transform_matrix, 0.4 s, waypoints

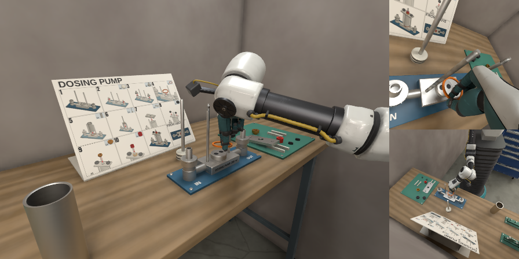R 524 -309 910, -1 0 -100, 45 -89 -1, 0, tips 15 39 125, 17 54 126, 6 45 64, -10 42 57, -21 41 52. Base. Camera 366 183 1133, 43 -84 -33, -89 -45 -1
matrix: 0.891 0.455 -0.006 0.524 0.455 -0.891 0.004 -0.309 -0.004 -0.006 -1.000 0.910; gripper: 0.000; thumb: 0.015 0.039 0.125; index: 0.017 0.054 0.126; middle: 0.006 0.045 0.064; ring: -0.010 0.042 0.057; little: -0.021 0.041 0.052
base: 0.000 0.000 0.000

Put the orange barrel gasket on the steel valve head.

matrix: 0.891 0.455 -0.002 0.536 0.455 -0.891 0.005 -0.314 0.000 -0.006 -1.000 0.902; thumb: 0.017 0.048 0.122; index: 0.018 0.045 0.123; ring: -0.011 0.041 0.058
